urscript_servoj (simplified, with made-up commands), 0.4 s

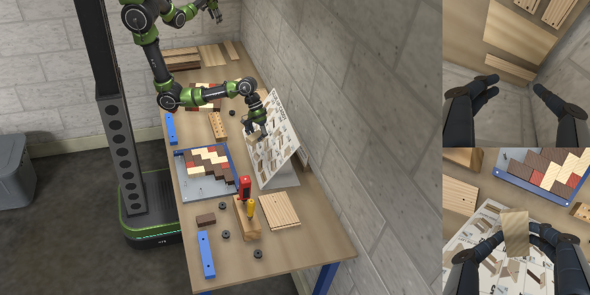R joints 23 6 105 -25 -80 -143, 495 -440 230, 0 1 -100, -46 89 1, 34, tips 0 -26 145, 12 26 146, -12 26 146. L joints 39 31 72 -34 -78 -104, 557 663 255, 23 8 -97, -34 94 0, 56, tips 0 37 146, 12 -36 146, -12 -36 146. Torso joints 841. Base. Camera 70 -1606 1345, 16 70 -69, 97 -22 0
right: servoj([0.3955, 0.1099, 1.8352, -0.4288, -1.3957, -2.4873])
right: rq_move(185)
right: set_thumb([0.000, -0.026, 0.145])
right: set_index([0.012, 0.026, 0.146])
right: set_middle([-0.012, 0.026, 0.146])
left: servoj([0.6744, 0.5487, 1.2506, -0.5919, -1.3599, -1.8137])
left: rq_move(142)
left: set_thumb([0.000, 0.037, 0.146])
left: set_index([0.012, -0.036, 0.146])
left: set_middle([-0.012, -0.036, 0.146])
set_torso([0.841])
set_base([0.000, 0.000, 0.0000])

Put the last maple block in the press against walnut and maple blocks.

right: servoj([0.4773, -0.0840, 1.8289, -0.4591, -1.2206, -2.3892])
right: rq_move(216)
right: set_thumb([0.000, -0.013, 0.141])
right: set_index([0.012, 0.015, 0.143])
right: set_middle([-0.012, 0.015, 0.143])
left: servoj([0.5442, 0.3750, 1.3934, -0.5213, -1.2628, -2.0177])
left: rq_move(115)
left: set_thumb([0.000, 0.044, 0.146])
left: set_index([0.012, -0.043, 0.146])
left: set_middle([-0.012, -0.043, 0.146])
set_base([0.000, 0.000, 0.0003])
